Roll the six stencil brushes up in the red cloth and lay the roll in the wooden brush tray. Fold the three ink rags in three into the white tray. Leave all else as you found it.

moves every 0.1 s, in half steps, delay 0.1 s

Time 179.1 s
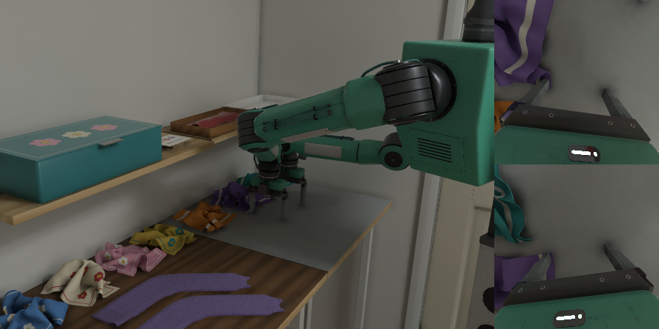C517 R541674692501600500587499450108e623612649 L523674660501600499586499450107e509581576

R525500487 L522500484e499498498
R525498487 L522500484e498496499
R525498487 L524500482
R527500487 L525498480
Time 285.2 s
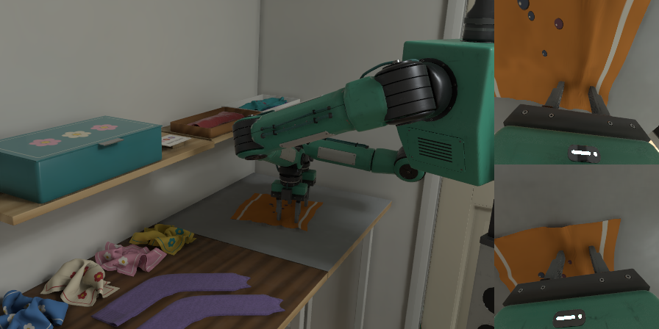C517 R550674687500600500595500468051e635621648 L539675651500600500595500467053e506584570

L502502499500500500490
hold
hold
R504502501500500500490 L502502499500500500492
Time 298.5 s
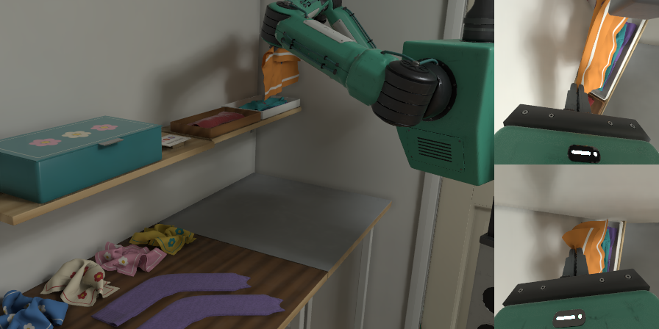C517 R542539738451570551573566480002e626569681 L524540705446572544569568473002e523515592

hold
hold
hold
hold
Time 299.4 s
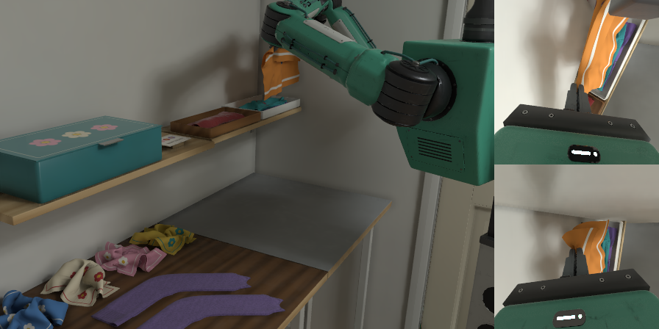C517 R542539738451570551573566480002e626569681 L524540705446572544569568473002e523515592

R497504497 L497498497
R495510496 L495500496498500501500
R494512498 L494504498
R494516500 L492506500498500501500
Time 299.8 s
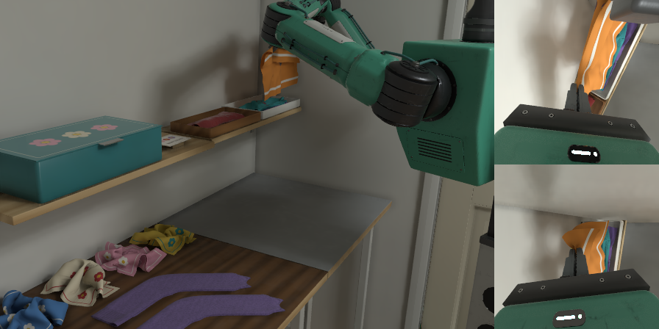C517 R541541738451570551573566480002e625570680 L523540705446572543568568472002e524515592

R492520500 L490506499496500501500
R490522499 L490508499495500503500
R489522501 L491510502
R489522501 L489512501
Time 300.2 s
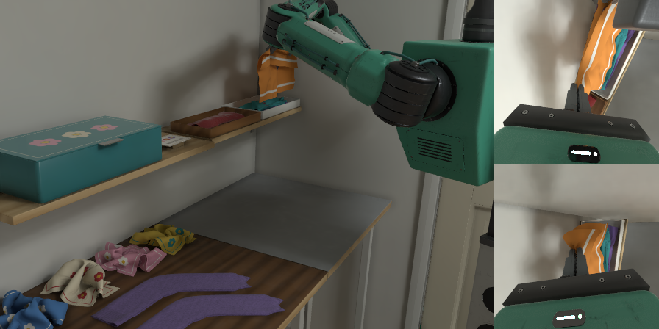C517 R539547739451570551573566479002e625573679 L520542706445573541567568470002e525517594

R489522501 L489516501498502499500
R491522503 L489518501
R490520505 L489520501e504508507
R488520505 L489520503e503512505
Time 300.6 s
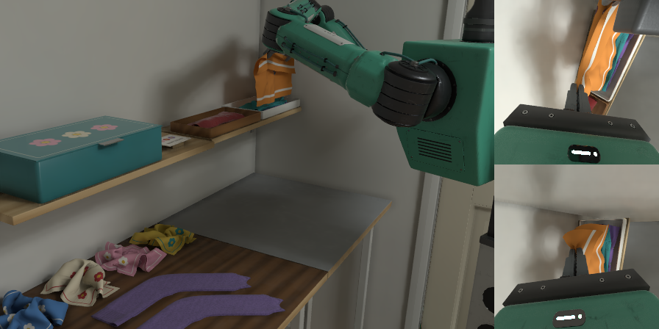C517 R537551740451570551573566479002e625574678 L518546707446573541567567469002e524519594

R488518505 L487516502e502516507
R488516505 L485516502
R486516506 L484516504
R483514507 L484516506
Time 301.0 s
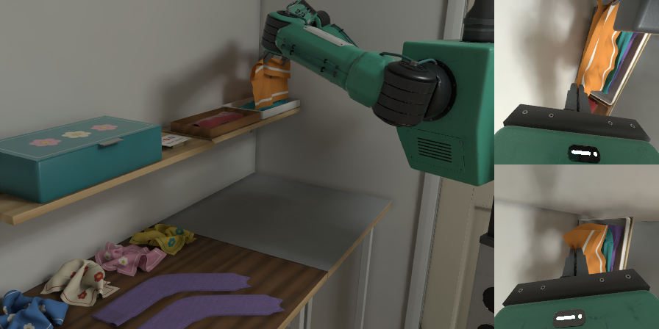C517 R534556742451570551573566479002e624575678 L515551709446573541567567469002e524520595

R483514507 L482516505
R486514506 L482514505
R485514508 L482514505
R483514509 L481516507
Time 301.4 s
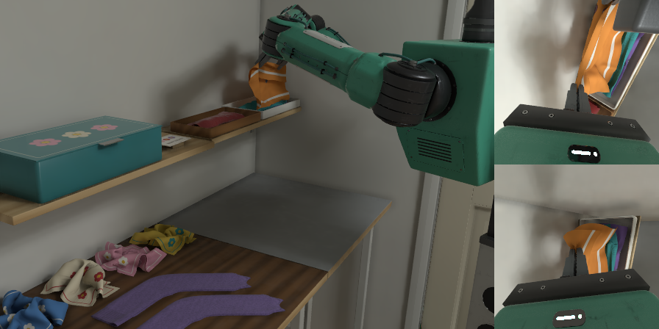C517 R530560744451570551573566479002e622575677 L511555711446573541567567469002e524523596

R483514509 L481518507
R483516507 L481518507
R483516507 L481518507
R481516509 L482518505
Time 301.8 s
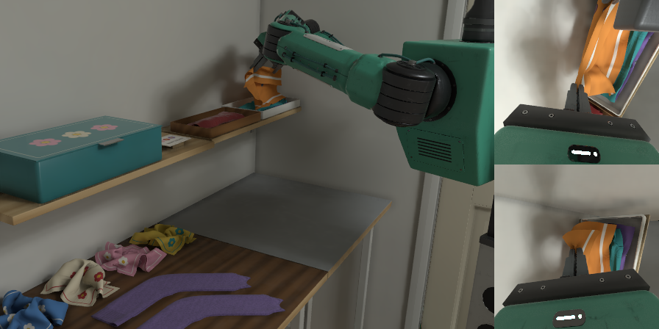C517 R526564747451570551573566479002e620573676 L507559713446573541567567469002e525526597

R481516509 L481518507
R483516507 L481518507
R483516507 L481518507
R483516509 L481518507
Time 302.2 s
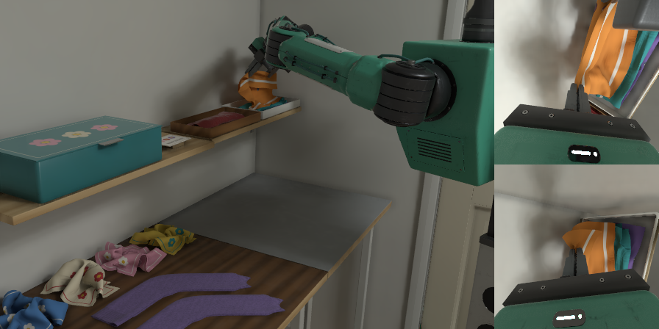C517 R521568749451570551573566479002e617571674 L502564716446573541567567469002e527531600

R483516509 L482518505
R483516507 L482518505
R483516507 L482518505
R486514506 L484516506
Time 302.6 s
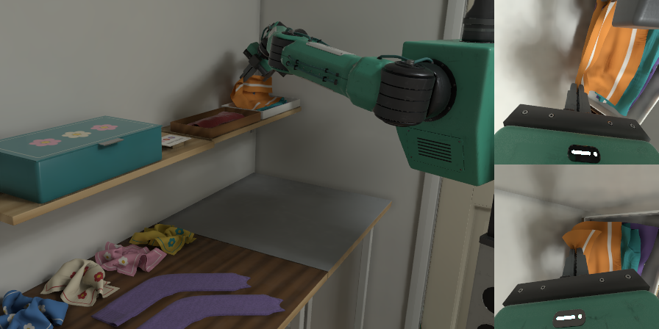C517 R517572752451570551572566479002e615568673 L498569718446573541567567469002e529533601

R488512505 L486512504
R493508504 L492508500
R496504501 L497504497
L497500495
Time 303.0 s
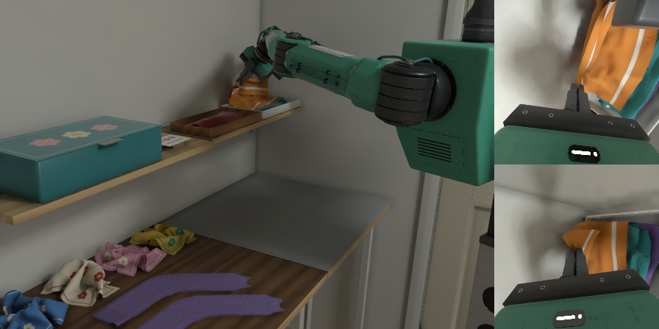C517 R514575754451570551572566479002e613565672 L496572720446573541567567469002e532536603

hold
L502498494
hold
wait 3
R503498497 L502500492
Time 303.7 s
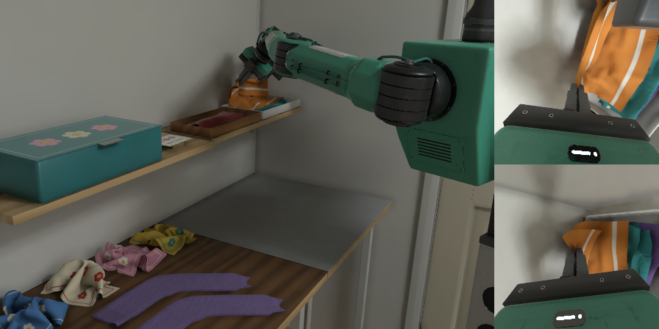C517 R514575754451570551572566479002e613565672 L495572720446573541567567469002e533536604

R506500495502500499500 L505502491
R508502494 L507506490502498501500
R509504492 L509508490
R511506491 L512510489502500501500
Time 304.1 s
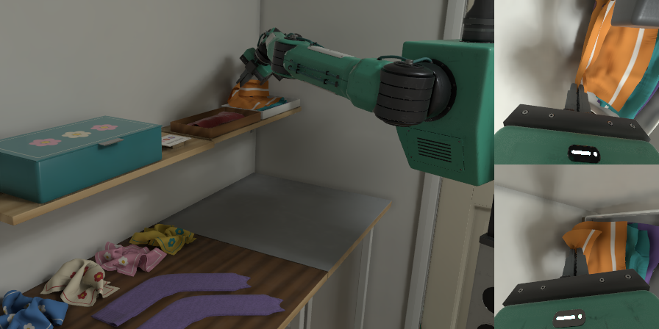C517 R514576753451570552573565480002e613566672 L496573720445573541567568470002e531537603

R515506492 L514512488
R516506490 L517512486e494502494
R518508489499502498500 L519510485501500498500
R519506487 L520506483501500496500
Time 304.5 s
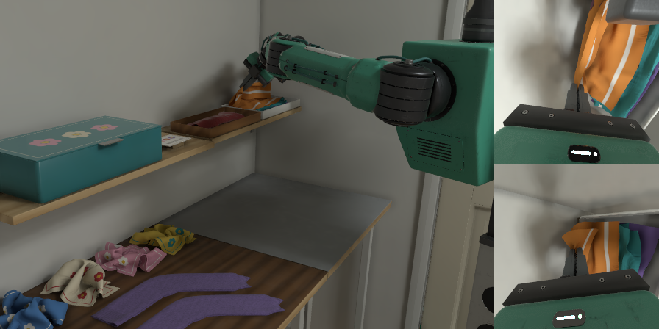C517 R518578752452571552573565479002e616572673 L500576718445573542567568471002e527536600

R519506487499500498500 L520510481
R519506487499500498500 L520510483499500496500
R518506489499502498500 L519510485
R518510489499502498500 L519510487499500498500
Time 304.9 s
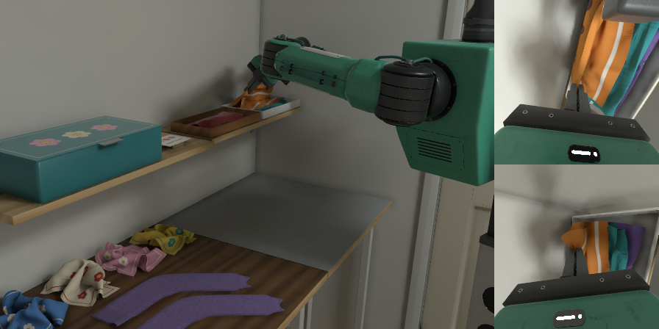C517 R521579749453572551574564478002e618576673 L503579715447574542569566471002e524537598

R516508490499500498500 L517512486499500498500
R513510491499500498500 L514512488499500498500
R511510493499502496500 L512512489499500498500
R511510493 L512512489499502496500
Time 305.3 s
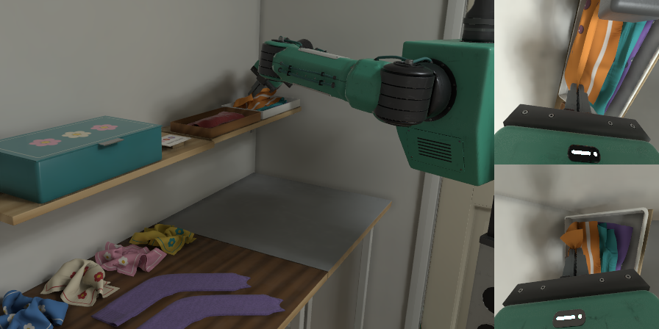C517 R524582748456574551576561477002e621579673 L507582713449576541571564470002e522538597

R511510493499502498500 L512512489499502496500
R511510493 L512512489499500498500
R510508495499500498500 L511510491
R507504496 L508506494498500499500
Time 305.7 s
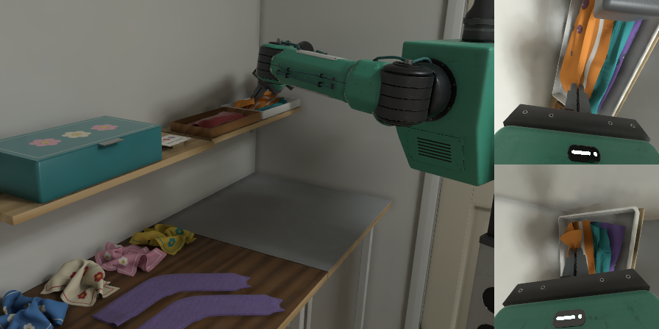C517 R526585747457575550576560476002e622581673 L509585712451577541572562469002e521539596

R506500495 L504502495
R503500497 L504500495
L502498494
hold
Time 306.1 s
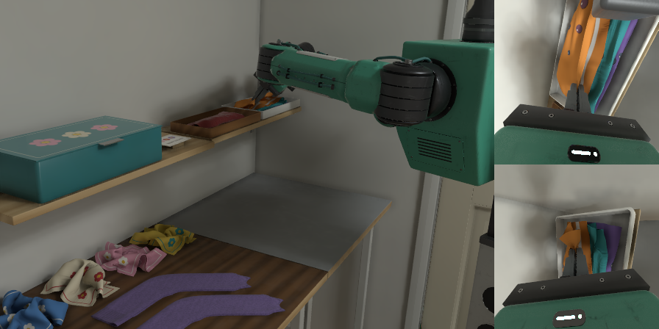C517 R527586746457575550577559476002e622582673 L510586711451577540572562468002e521540596

hold
R503496497501500502500 L501496496502500501500
R503496497505500506500 L501496496503500505500
R506498495507498511500 L504498495507498511500
R506500494508496515500 L506498495510498516500
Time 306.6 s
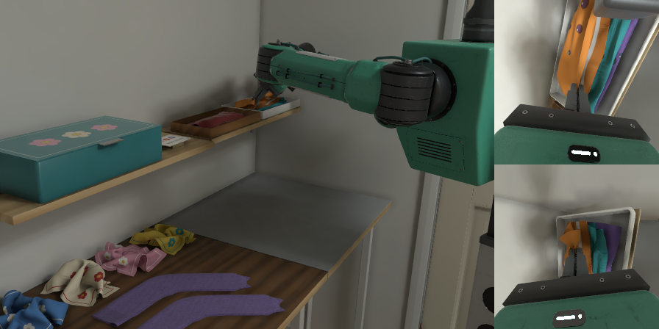C517 R527585746455573551575562477002e625585673 L510586711449575541570564470002e520540596

R508500494511494518500e522544490 L504498495511498520500e502496501
R508498494513492521500 L504496493513496521500
R508498494513494521500 L506496494511496520500
R506496494511494518500 L504496495509496517500
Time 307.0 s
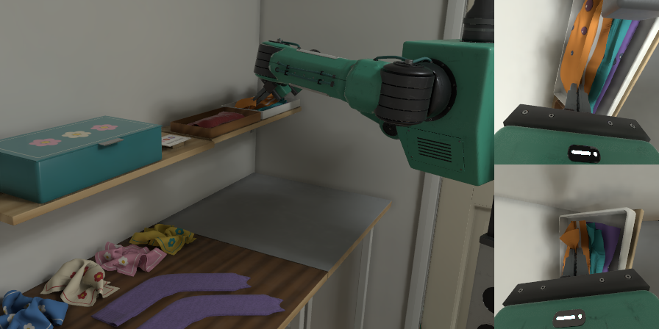C517 R529585745443562554566573486002e631596671 L511586711438563546561576477002e520539595

R506498495507496512500 L504498495507498512500
R504498495504498507500 L502498494504500507500
L501498496
hold
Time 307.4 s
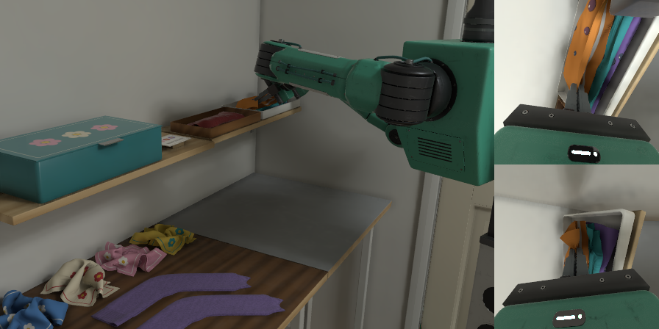C517 R529585745437554555560579491002e634600670 L512586711433556548555582481002e520539596

hold
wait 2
L500498494
R499498496
hold
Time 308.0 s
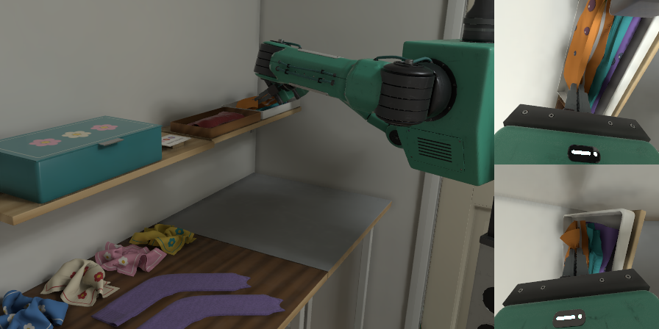C517 R529585745437554556560579491002e634600670 L512586710433556548555582481002e520539595

hold
L499498496
hold
R501496496500500500510 L499498496502500501510
R501496496500498500505 L499498496502498501505
R501498498 L501498498500498500505
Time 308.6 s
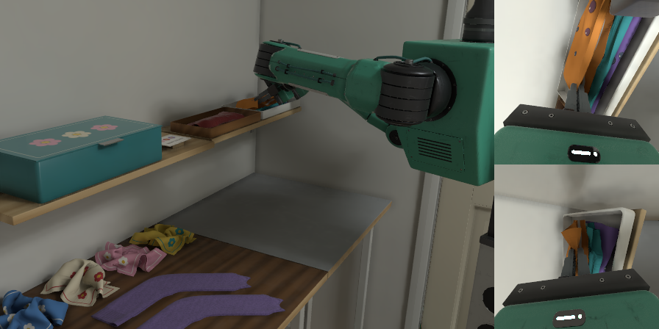C517 R529586745437554555560579491012e634600670 L512586710433556549555582482008e520539595

R501498498501500502504 L502498499500500500500
R501498498501500502513 L502498499502500501505
hold
hold
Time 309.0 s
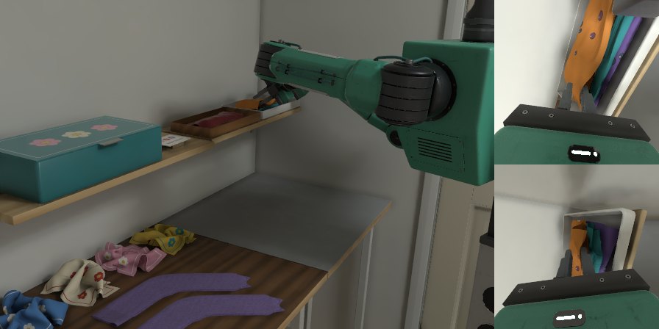C517 R529586745436553555560580492018e634600670 L512586711432555548555582483018e520539596

R501496496
R503496497 L501496496
R504494495 L504494495
R507492492498500499500 L506492494
R512490489 L507490490498500499500
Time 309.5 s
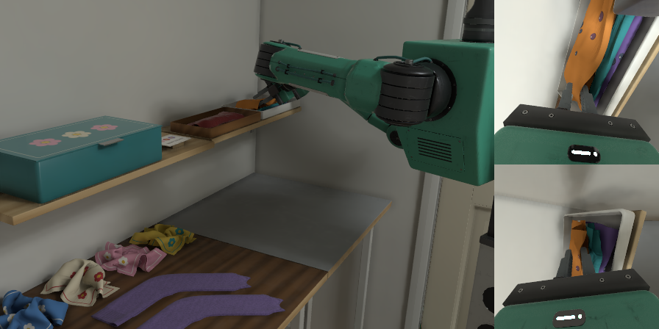C517 R530585744436554555560580492018e635600671 L512585710432555548555582483018e520539595

R514486488499500498500 L510486488
R517484486 L514482488499500498500
R517480484499500498500 L517482484499500496500
R520480481497502495500 L516480482497502495500
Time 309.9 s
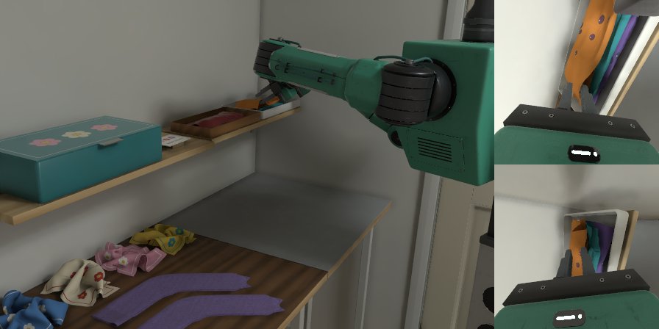C517 R533583742437555554561579491018e637600671 L515583708433557548556581482018e519537594

R522476477496502493500 L519476479496502493500
R523472472494504492500 L523472472495502490500e492478491
R525466466493504489500 L525468466493502488500
R526462462491504487500 L528462463492502485500
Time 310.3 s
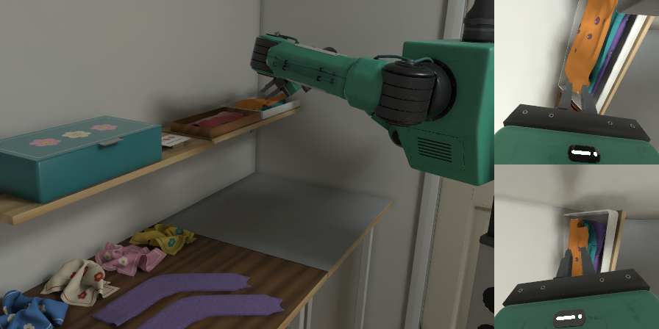C517 R538578737441561554565575486018e637599673 L519578704437563547560577478018e516532591

R529462461490504486500 L531462461492502485503
R529460461488506484500 L529462461492502485500
R527464464490506484500 L528466463490502484500
R524466468491504487500 L524468468491502487500
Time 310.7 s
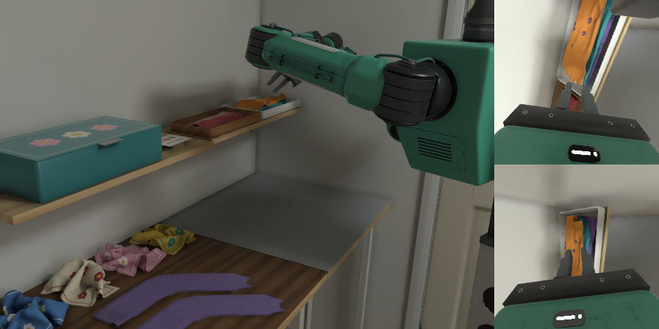C517 R543571730449569551571567480018e635595674 L525571697445571544567569473021e513528588

R521474473492502491503e483482501 L520474475495502490500
R514480481495502494500 L514482481496500493500
R508490488497502495500 L508490488497500495500
hold
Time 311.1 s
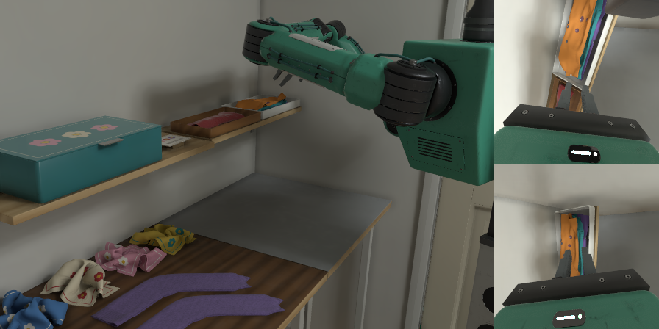C517 R548565725455575548575561475021e632591675 L529565691451577541572562469021e512526586

hold
hold
hold
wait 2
R504502495499500502503 L502500488500500500503
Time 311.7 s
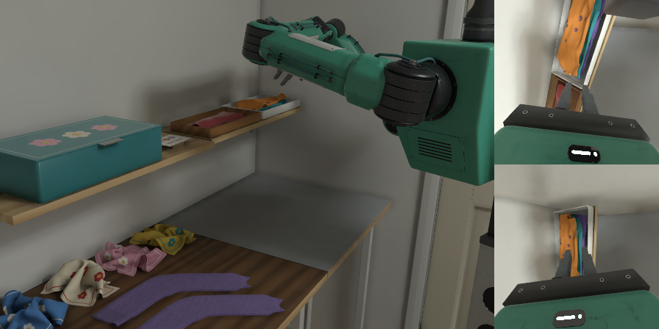C517 R548565724456576548576560474021e632590675 L529565691452578541573561469021e512526585

R505508489499500502512 L503504478498500499512
R510514480498500501500 L502510465498500501500e488498486
R513522472497500503513 L504516451498500501513
R516528467496500505500 L506518439496500501500
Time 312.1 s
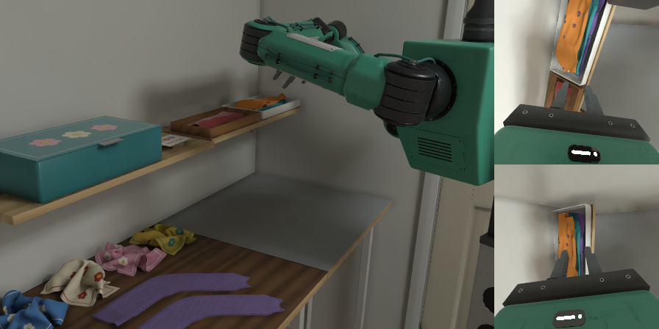C517 R549567722456576547575560473033e633593674 L530567687452578540572561468033e510525583

R519532464496498505513 L508522433494500500513
R521534465496498505500 L507524429494500500500
R519534464494500505513 L507524429494500500513
R520534462494500505500 L507524429494500500500
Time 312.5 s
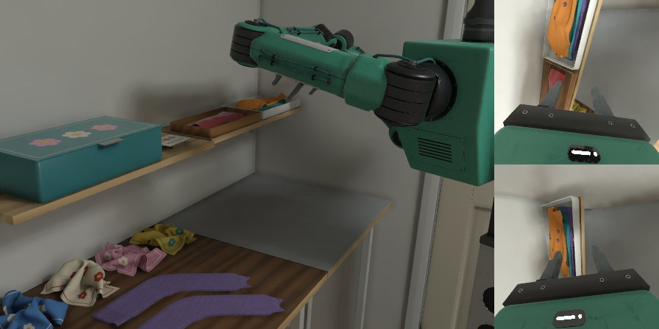C517 R553574716452576545573563472059e638602671 L531571673451579537572560466059e503527576

R520534462494500506512 L507526429494500500513e478504468
R519534464496500507500 L507526429494500500500
R519532464496500505513 L507524429494500500512
R521532465494500505500e519538470 L506524431493500502500
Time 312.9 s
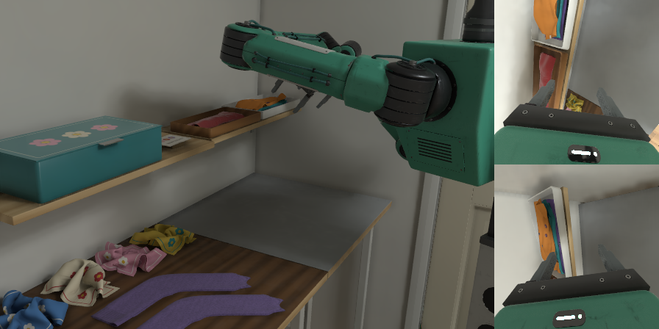C517 R558583707448575542569565469093e644613665 L532578656451581533571559463094e497528566

R521534465494498505510e520538468 L508524431493500502510
R518530468496498505500 L506520437494500500500
R514524473497500503503 L506516447496500501503
R512518481498500501500 L505512464
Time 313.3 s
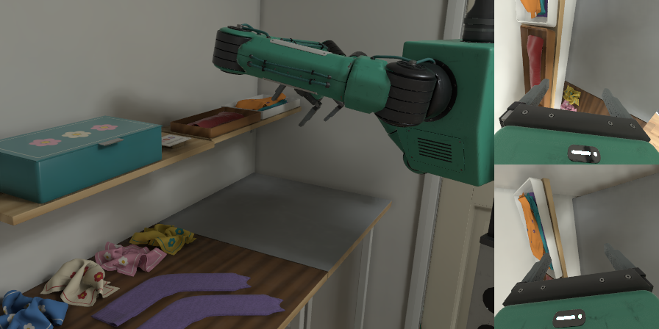C517 R562590700445574539567567468110e649620658 L533583642450581530571558460110e493530560

R508512486498500501500 L503508476498500499500
L502502488
L501500496498500499500
L502498499
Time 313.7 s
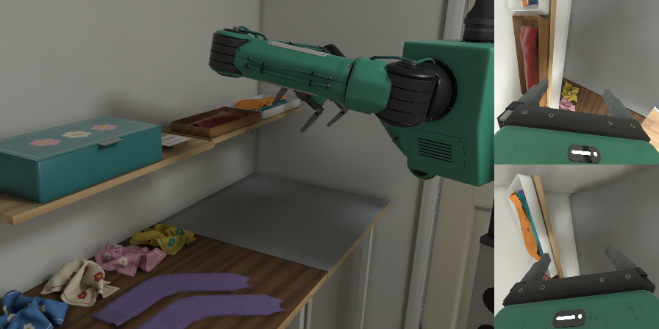C517 R563592698445574538567567467110e650622657 L533585638450582529571558459110e492530559

hold
hold
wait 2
L502498501
hold
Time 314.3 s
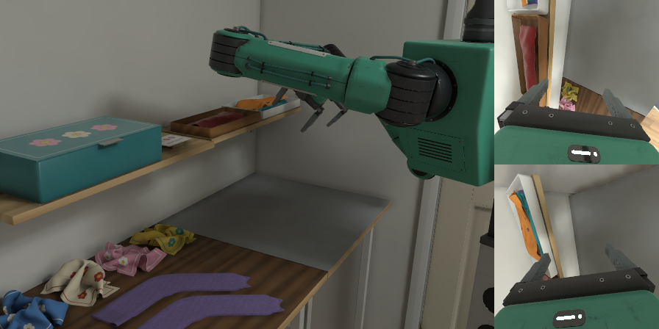C517 R563592698445574538567567467110e650622657 L533585638451582529571557459110e492530559

hold
hold
hold
hold
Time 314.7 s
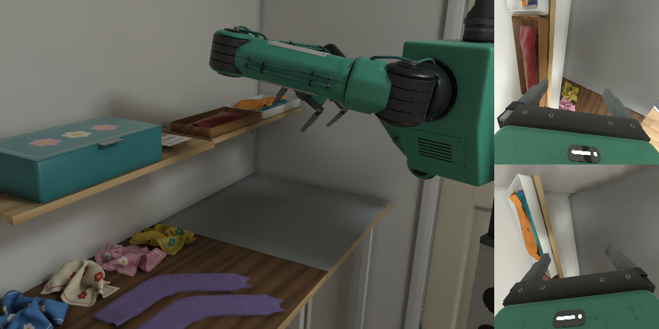C517 R563592698445574538567567467110e650622657 L533585638451582529571557459110e493530559

hold
hold
hold
hold
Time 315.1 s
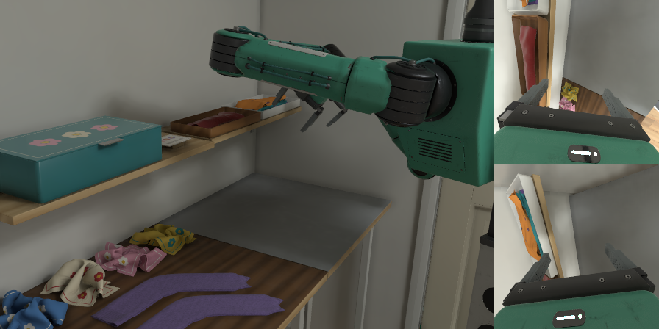C517 R563592698445574538567567467110e650622657 L534585638451582529571557459110e493530559

done
